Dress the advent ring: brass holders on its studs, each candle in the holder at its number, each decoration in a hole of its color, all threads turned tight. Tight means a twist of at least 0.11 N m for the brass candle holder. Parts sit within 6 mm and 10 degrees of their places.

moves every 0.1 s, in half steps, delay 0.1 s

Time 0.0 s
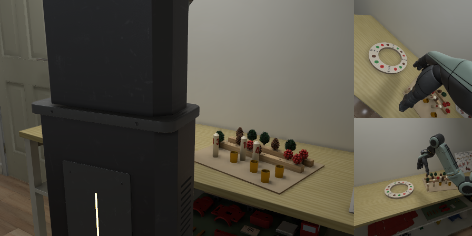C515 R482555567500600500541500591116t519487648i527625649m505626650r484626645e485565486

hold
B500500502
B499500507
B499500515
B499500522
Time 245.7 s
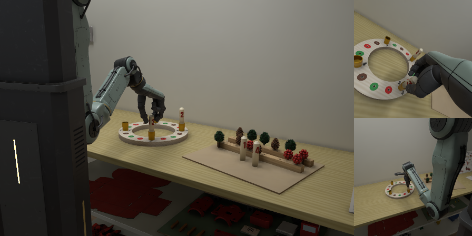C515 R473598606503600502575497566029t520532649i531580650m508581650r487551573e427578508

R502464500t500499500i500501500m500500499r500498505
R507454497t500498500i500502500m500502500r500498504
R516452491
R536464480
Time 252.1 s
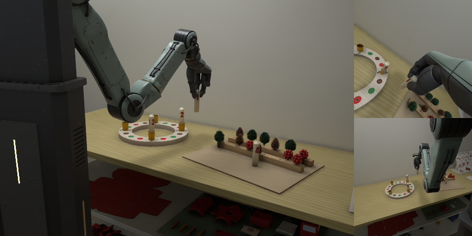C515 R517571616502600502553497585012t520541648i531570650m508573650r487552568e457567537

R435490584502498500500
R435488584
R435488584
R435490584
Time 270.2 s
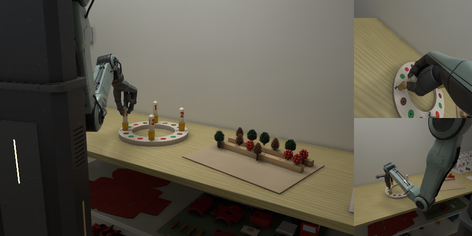C515 R441598638501600503548496588016t519538648i531571650m508573650r487552567e426575528

Rt500499500i500501500m500501500
Rt500498500i500503500m500503500
Rt500495501i500507500m500507500r500498504
Ri500507500r500497507
Rt500498500m500503500r500497509
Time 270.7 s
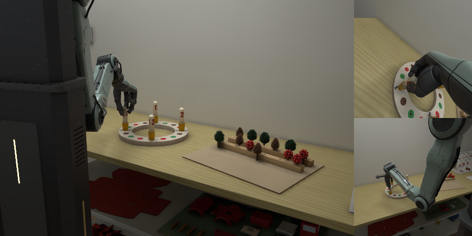C515 R441598638501600503548496588026t519533649i531578650m508579650r487550571e426576528

R500486500i500501500r500499507
R500466500r500500505
R507452497t500496500i500504500m500503500r500500503
R520448489500502500500t500492500i500507500m500507500r500500502
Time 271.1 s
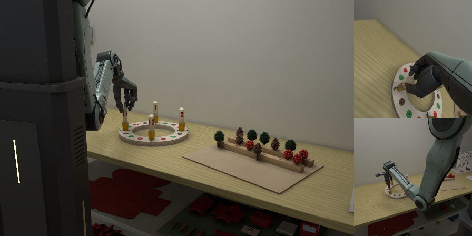C515 R442592638501600503548496588029t519533648i531580650m508580650r487549578e426575531

R544454479500504498500t500490500i500510500m500510500
R569468467500506498500t500490500i500509500m500510500
R584484460502510498500i500506500
R591494457502510498500
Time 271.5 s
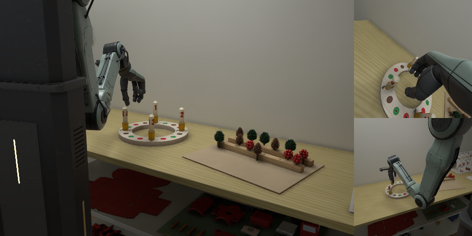C515 R455584631502600505552495585052t519521648i531591650m508592650r487549579e429575529

R593500455502510498500
R595504456502512498500
R595506456503512496500
R593506455501510496500
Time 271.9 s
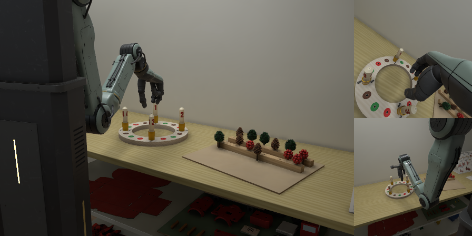C515 R476585622504600507559492580054t519520648i531592650m508593650r487549579e433576524

R593506453501510496500
R595506456503512496500
R593506455503512496500
R593506455503510496500
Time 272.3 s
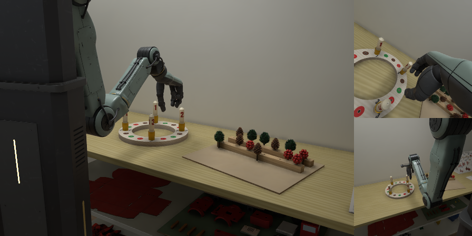C515 R497586612506600508565490575054t519520648i531592650m508593650r487549579e437576521

R595506456503510496500
R595504456503510496500
R593506455501510496500
R593506455501510496500
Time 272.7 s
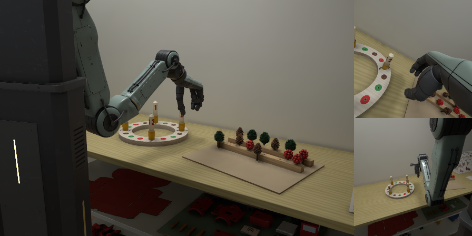C515 R518587603508599509570488570054t519520648i531592650m508593650r487549579e442576520

R593512455503508496500
R591520457503508496500
R580532461501506496500
R562542468501504496500
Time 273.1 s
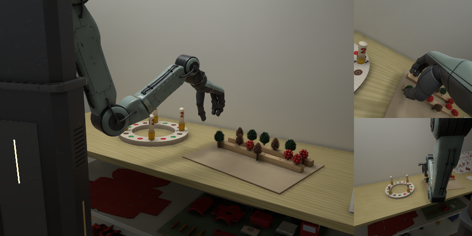C515 R538592594510599510574486566054t519520648i531592650m508593650r487549579e449574520

R538546480
R516544493500502498500
R502530498
hold
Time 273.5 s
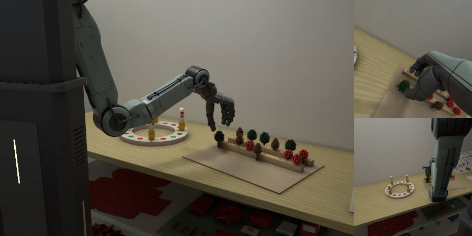C515 R544601591511599510574485565054t519520648i531592650m508593650r487549579e448575518

hold
hold
R500512502
R500524502
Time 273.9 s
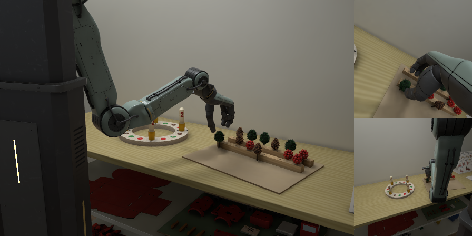C515 R544602591511599510574485565054t519520648i531592650m508593650r487549579e448575518

R500532502
R500532500
R500530500
R500522500t500502500i500499500m500498500
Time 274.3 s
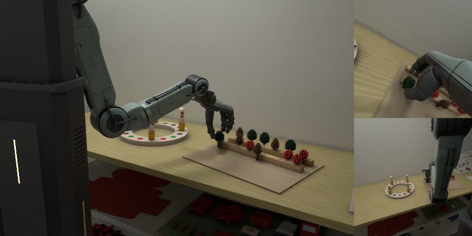C515 R544609591511599510574485565054t519520648i531592650m508593650r487549579e447575517

R500516500t500506500i500495500m500495500
R500508500m500495500
Ri500496500m500495500
R498502500t500503500i500496500m500495500
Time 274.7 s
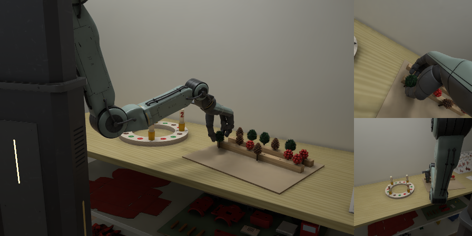C515 R544611591511599510574485565042t519525648i531587650m508586650r487549579e446575517

Rt500503500i500496500m500495500
Rt500503500i500496500m500495500
Rt500503500i500496500m500495500
Rt500499500i500496500m501500500
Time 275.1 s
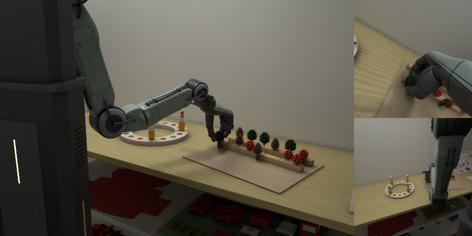C515 R544611591512599510574484565037t519527649i531583650m508582650r487549579e446575517

R500502500t500503500i499500500m500499499
Rt501507499i499499500m500497499r500500498
Rt501510498i500498499m500496498r500500496
Rt501507499i500498499m500497499
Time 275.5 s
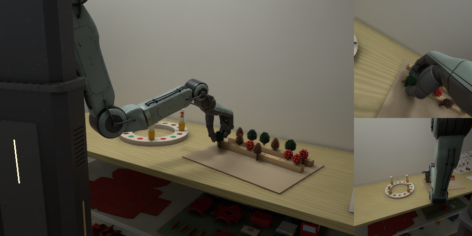C515 R544611591511599510574485565035t520528649i530583650m508582650r487549577e446575517

R500498500t500507499i500496499m500495499r500500497
R500484500t500507499r500500497
R500464500t500508499r500500497
R500442502r500500497
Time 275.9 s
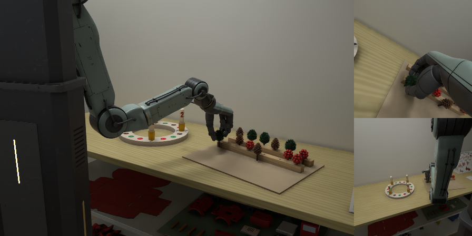C515 R544607591512599510574484565035t520528649i531582650m508581650r487549573e447575517

R497426506r500501497
R486416520t500509498r500501497
R475412536500498500500t500510498i499496499m500494498r500501497
R463422552500496500500t500511498r500501498
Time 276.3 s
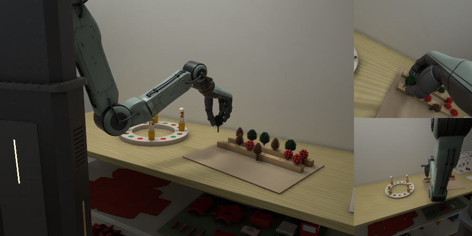C515 R541590595512599511574484565035t520528649i531582650m508581650r487550569e450574521

R452436567500496500500r500501498
R444454576500496502500r499502499
R442464579500494502500
R441476581
